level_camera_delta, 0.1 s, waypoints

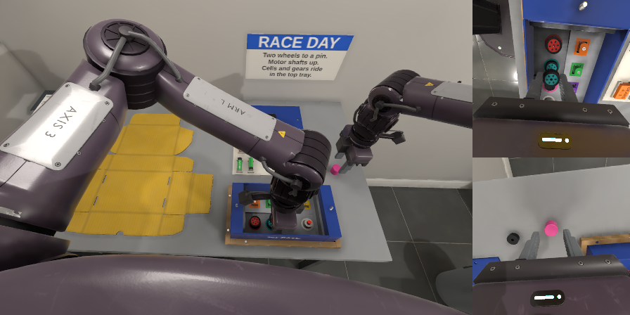R 329 583 355, 0 100 0, -4 0 -100, 43. L 104 569 179, 0 100 0, 4 0 100, 30. Base. Head 7 57. Camera 640, 0 84 54, 100 0 0

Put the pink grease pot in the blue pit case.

R499521501500501499500 L499519501500500500470 B500500500 E498499
